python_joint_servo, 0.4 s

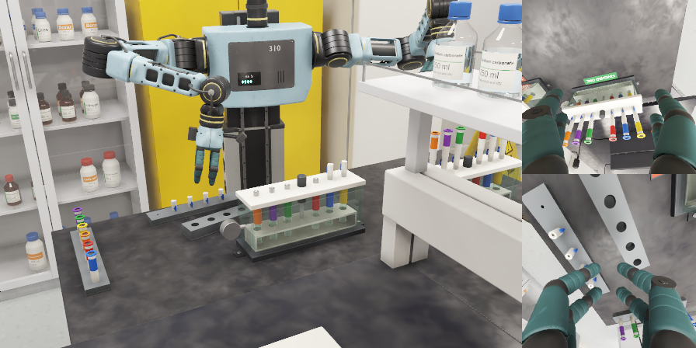R joints 105 51 -113 123 86 -85 75, 398 -207 125, 4 -19 -98, 100 -6 5, 20, tips 18 -18 131, 19 18 131, -19 17 131, -19 -17 131. L joints 128 107 -95 121 93 -108 -75, 340 462 292, 26 0 -97, 0 100 0, 112, tips 19 66 131, 19 -66 131, -19 -66 131, -19 66 131. Torso joints 687. Base. Camera 1608 -273 615, -91 16 -38, 18 98 -3
right.servo_j([1.832, 0.895, -1.965, 2.150, 1.502, -1.488, 1.301])
right.gripper.move(0.020)
right.move_thumb(0.018, -0.018, 0.131)
right.move_index(0.019, 0.018, 0.131)
right.move_middle(-0.019, 0.017, 0.131)
right.move_ring(-0.019, -0.017, 0.131)
left.servo_j([2.230, 1.873, -1.656, 2.113, 1.625, -1.881, -1.316])
left.gripper.move(0.112)
left.move_thumb(0.019, 0.066, 0.131)
left.move_index(0.019, -0.066, 0.131)
left.move_middle(-0.019, -0.066, 0.131)
left.move_ring(-0.019, 0.066, 0.131)
torso.move(0.687)
base.move(0.000, 0.000, 0.000)

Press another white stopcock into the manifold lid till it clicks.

right.servo_j([1.836, 1.172, -2.070, 2.250, 1.461, -1.491, 1.701])
right.move_middle(-0.019, 0.017, 0.130)
left.servo_j([2.231, 1.870, -1.655, 2.112, 1.625, -1.883, -1.314])
torso.move(0.686)
